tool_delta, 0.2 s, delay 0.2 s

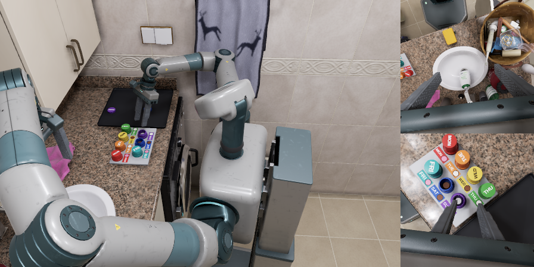R -285 956 1145, -26 94 -23, -65 0 76, 48. L -377 618 533, 0 100 0, -22 0 -98, 128. Base. Camera 1918, -1 67 74, 100 1 0

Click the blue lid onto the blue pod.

R424591473499499500503 L500500500 B500500500
